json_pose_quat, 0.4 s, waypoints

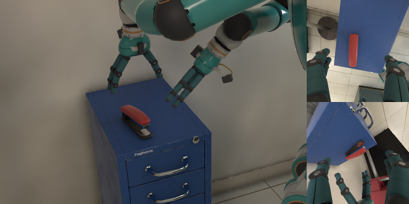R 399 150 130, 59 25 -77, -17 97 18, 126, tips 0 -75 145, 12 74 147, -12 74 147. L 532 150 145, 9 -7 -99, -58 -81 0, 126, tips 0 76 146, 12 -74 146, -12 -74 146. Camera -40 1159 712, 40 -78 -48, -90 -43 -6
{"right": {"position": [0.399, 0.150, 0.130], "rotation": [0.322, -0.053, 0.938, 0.117], "gripper": 0.126, "thumb": [0.000, -0.075, 0.145], "index": [0.012, 0.074, 0.147], "middle": [-0.012, 0.074, 0.147]}, "left": {"position": [0.532, 0.150, 0.145], "rotation": [0.019, 0.951, -0.304, 0.052], "gripper": 0.126, "thumb": [0.000, 0.076, 0.146], "index": [0.012, -0.074, 0.146], "middle": [-0.012, -0.074, 0.146]}}

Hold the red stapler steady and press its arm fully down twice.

{"done": true}
